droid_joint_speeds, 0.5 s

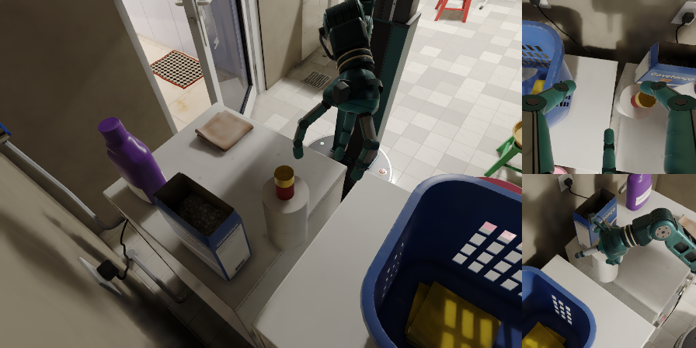R joints -20 55 75 25 -69 124, 725 265 341, 59 8 -80, -27 -92 -30, 107, tips 0 -64 153, 53 30 153, -53 30 153. Torso joints 749. Camera 1070 430 782, -43 -44 -79, -63 77 -9

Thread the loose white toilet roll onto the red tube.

[-0.28, 0.15, -0.51, 0.01, 0.42, -0.22, 0.35, 0.000, 0.016, -0.001, -0.013, -0.007, -0.001, 0.014, -0.008, -0.001, 0.000]
